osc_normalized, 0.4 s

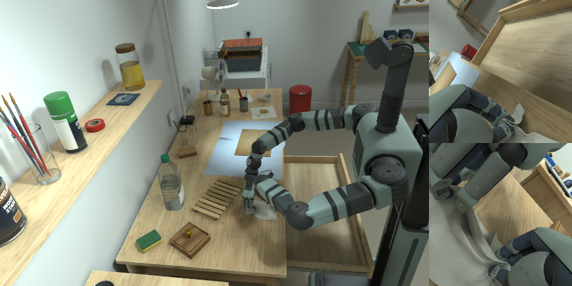R 550 -14 795, 0 2 -100, 20 98 2, 0, tips 13 42 100, 18 49 104, 4 47 104, -11 45 102. L 449 11 827, -1 0 -100, 20 98 0, 0, tips 13 -39 102, 18 -48 105, 6 -45 105, -10 -41 103. Base. Camera 385 1050 1858, 23 -81 -54, -97 -21 -10

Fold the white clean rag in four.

[0.006, -0.007, 0.097, -0.033, 0.009, 0.000, 1.00, 0.001, 0.008, -0.002, 0.000, 0.000, 0.000, 0.000, -0.006, 0.001, 0.000, 0.000, 0.000, -0.012, -0.025, 0.060, 0.000, 0.000, 0.000, 1.00, 0.000, 0.000, 0.000, 0.000, 0.000, 0.000, 0.000, 0.000, 0.000, 0.000, 0.000, 0.000, 0.000, 0.000, 0.000]
